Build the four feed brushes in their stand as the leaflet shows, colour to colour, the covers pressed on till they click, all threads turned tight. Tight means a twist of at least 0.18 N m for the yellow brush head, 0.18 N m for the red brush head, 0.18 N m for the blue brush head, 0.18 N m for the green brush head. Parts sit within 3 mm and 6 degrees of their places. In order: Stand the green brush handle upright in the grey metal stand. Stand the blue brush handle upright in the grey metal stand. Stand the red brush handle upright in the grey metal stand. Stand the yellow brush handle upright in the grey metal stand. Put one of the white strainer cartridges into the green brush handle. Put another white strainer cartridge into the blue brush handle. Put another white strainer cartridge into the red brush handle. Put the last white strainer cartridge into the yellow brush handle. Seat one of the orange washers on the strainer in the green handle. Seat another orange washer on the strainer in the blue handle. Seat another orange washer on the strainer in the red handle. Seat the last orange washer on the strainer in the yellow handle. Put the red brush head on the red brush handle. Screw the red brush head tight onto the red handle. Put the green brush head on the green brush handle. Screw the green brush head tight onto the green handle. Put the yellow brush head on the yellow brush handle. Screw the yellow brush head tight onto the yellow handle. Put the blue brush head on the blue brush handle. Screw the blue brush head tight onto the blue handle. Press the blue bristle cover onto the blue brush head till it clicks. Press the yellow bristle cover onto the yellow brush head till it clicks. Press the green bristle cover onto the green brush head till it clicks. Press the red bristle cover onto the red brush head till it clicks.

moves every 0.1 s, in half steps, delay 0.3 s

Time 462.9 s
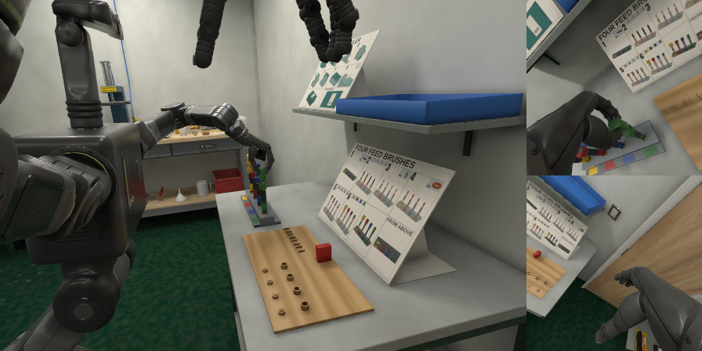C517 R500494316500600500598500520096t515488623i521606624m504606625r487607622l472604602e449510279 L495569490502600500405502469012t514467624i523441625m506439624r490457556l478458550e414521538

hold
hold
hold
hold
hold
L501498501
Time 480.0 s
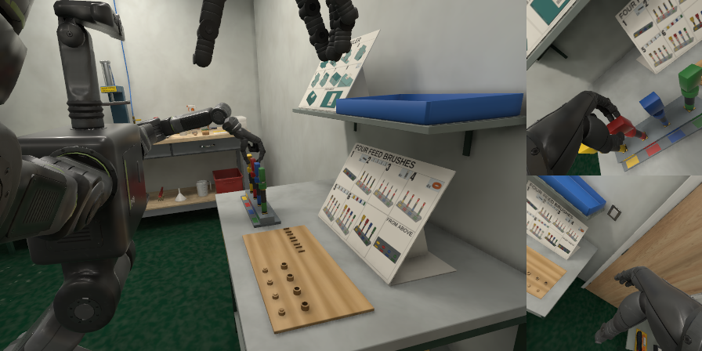C517 R500494316500600500598500520096t515488623i521606624m504606625r487607622l472604602e449510279 L487569530502600500401502483027t515474624i524433626m506433626r490460565l478461559e386534541

L470432493500498500500t500510500i500489500m500489500
L442438488500496503500t500515500i500485500m500485500
L414448483500496503500i500488500m500489500
L406460481500496503500
L416472483500496503500
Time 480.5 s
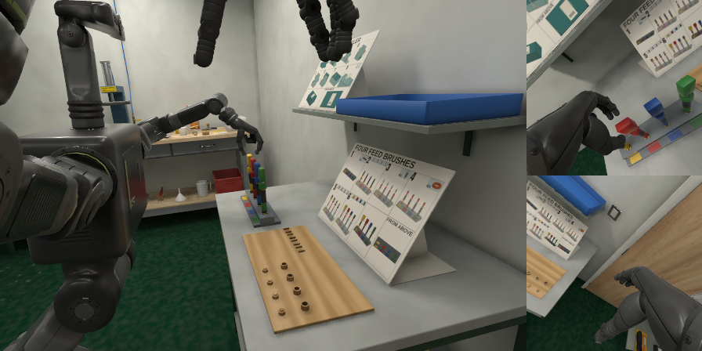C517 R500494316500600500598500520096t515488623i521606624m504606625r487607622l472604602e449510279 L483558529502600500402502482042t515481624i524425626m506424626r490460566l479461559e386534541

L443482489
L474492495
L496498499
hold
hold
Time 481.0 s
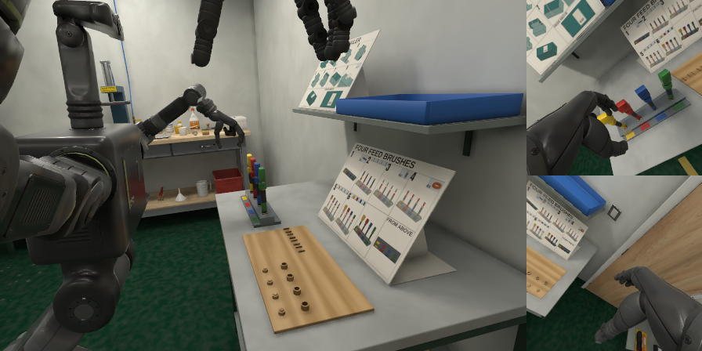C517 R499494316500600500598500520096t515488623i521606624m504606625r487607622l472604602e449510279 L464550525501600500402501479059t515490624i524416626m506416626r490460566l479461559e374538539

L517504522500502500500t500496500i500502500m500503500
L536508546500504500500t500490500i500508500m500509500
L556514569499508501500t500487500i500511500m500512500
L565518580499510501500t500489500i500512500m500512500
L566522584500510500500t500497500i500506500m500506500
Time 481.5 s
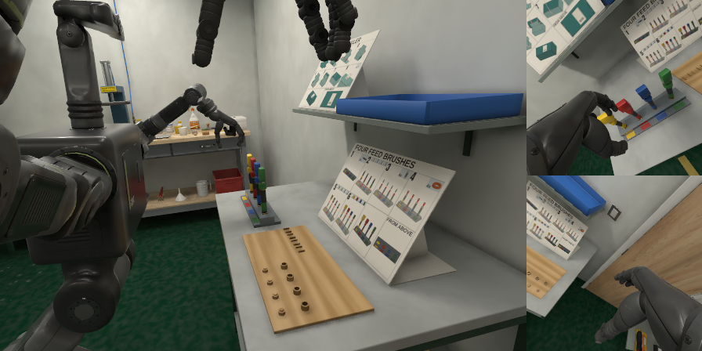C517 R500494316500600500598500520096t515488623i521606624m504606625r487607622l472604602e449510279 L466550527501600500402501480056t515488624i524417626m506418626r490460566l479461559e374538539

L562526580501510499500t500497500i500506500m500504500
L544532557t500499499i500502499m500502499
L527538532501504499500t501494499i500505499m500504499r500500499l500500499
L509528511t501500500i500501500m500501500r500499500l501500500
L503512503t500496500i500503500m500502500r500500499l500500499
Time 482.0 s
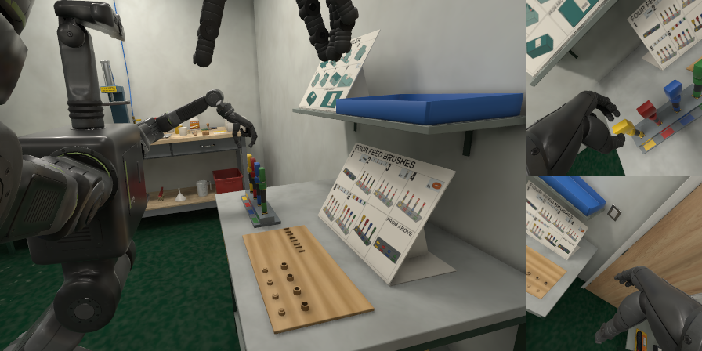C517 R500494316500600500598500520096t515488623i521606624m504606625r487607622l472604602e449510279 L480556546500600499401500488030t515476624i524431626m506431626r490460566l479461559e383534541

Lt500501500i500499500m500498500r500500501l500500501
L501498499t500501500i500499500
hold
hold
hold
